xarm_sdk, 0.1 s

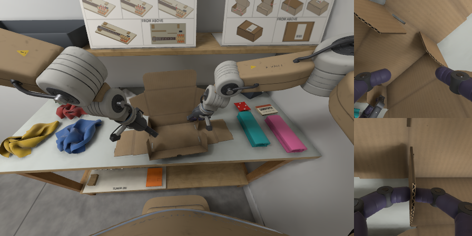R 485 -120 848, 36 11 -92, -12 99 7, 0, tips 0 -9 130, 0 5 130. L 396 99 918, 36 -19 -91, 65 75 11, 52, tips 0 35 134, 0 -34 134. Base. Head -3 49. Camera 105 -4 1308, 66 -3 -75, -5 -100 0
right.set_servo_cartesian([484.9, -119.7, 848.0, 175.5, 22.0, -174.5])
right.set_gripper_position(0)
right.move_thumb(0.0, -9.3, 129.6)
right.move_index(0.0, 5.2, 129.5)
left.set_servo_cartesian([395.8, 99.4, 918.2, 173.4, 23.4, 136.5])
left.set_gripper_position(352)
left.move_thumb(0.0, 34.8, 133.9)
left.move_index(0.0, -34.0, 133.9)
base.move(0.0, 0.0, 0.0)
head.move(-2.9, 48.8)

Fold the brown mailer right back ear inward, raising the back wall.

right.set_servo_cartesian([483.6, -118.7, 844.0, 175.4, 21.6, -174.6])
right.move_thumb(0.0, 3.0, 121.3)
right.move_index(0.0, -13.6, 116.1)
left.set_servo_cartesian([388.2, 124.9, 915.9, 172.1, 24.6, 131.5])
left.set_gripper_position(350)
left.move_thumb(0.0, 35.8, 133.6)
left.move_index(0.0, -32.6, 131.5)
base.move(0.0, -0.1, 0.0)
